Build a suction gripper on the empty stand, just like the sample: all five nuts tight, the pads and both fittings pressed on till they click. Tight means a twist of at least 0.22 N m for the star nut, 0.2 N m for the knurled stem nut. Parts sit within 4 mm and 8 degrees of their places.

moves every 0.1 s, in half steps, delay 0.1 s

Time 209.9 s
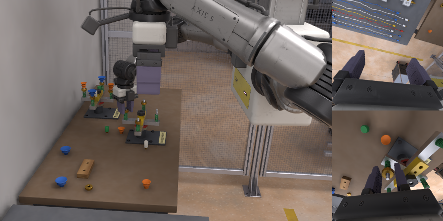C524 R463655599500600500571500570031e517575651 L494554405500600500497500600094e561542371

R500500500500382500500
R500500500500382500500e498490499
R500500500500382500500
R498500499500380500500
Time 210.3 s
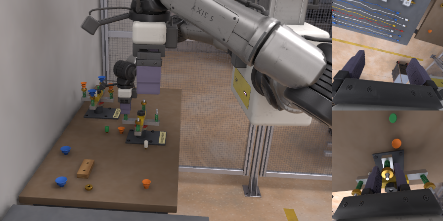C524 R463655599500600500491500600031e517574651 L495554405500600500497500600094e561542371

R500500500500380500500
R500500500500380500500e498492499
R500500500500382500500
R500500500500382500500
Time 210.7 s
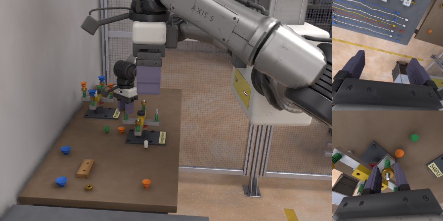C524 R463655599500600500417500555031e516573650 L494554405500600500497500600094e561542371

R500500500500380500500
R500500500500380500500e498494499
R500500500500380500500
R500500500500380500500
